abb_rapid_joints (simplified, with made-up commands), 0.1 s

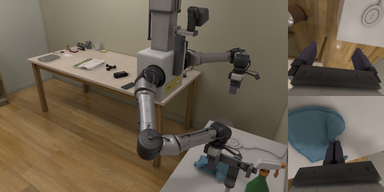R joints 54 55 -64 113 60 -105 47, 463 -325 99, 2 -26 -97, 8 -96 26, 3. L joints 93 41 -78 122 99 -101 82, 419 146 300, 0 0 -100, 0 -100 0, 94. Torso joints 357. Base. Camera 597 -1125 840, -48 75 -46, 84 55 2
T_ROB_R: MoveAbsJ [53.7,54.6,-63.6,113.3,59.8,-105.0,46.6], v10, fine, tool0;
T_ROB_R: g_MoveTo 3.0;
T_ROB_L: MoveAbsJ [92.8,40.9,-77.7,121.5,99.3,-100.9,81.8], v10, fine, tool0;
T_ROB_L: g_MoveTo 94.0;
Set_torso [357.1];
Set_base [0.0,0.0,0.0];

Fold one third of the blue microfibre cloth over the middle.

T_ROB_R: MoveAbsJ [57.9,51.3,-71.3,113.2,55.0,-110.1,51.4], v400, fine, tool0;
T_ROB_R: g_MoveTo 5.5;
T_ROB_L: MoveAbsJ [92.6,41.0,-77.8,121.6,99.1,-100.7,81.7], v10, fine, tool0;
Set_torso [358.4];
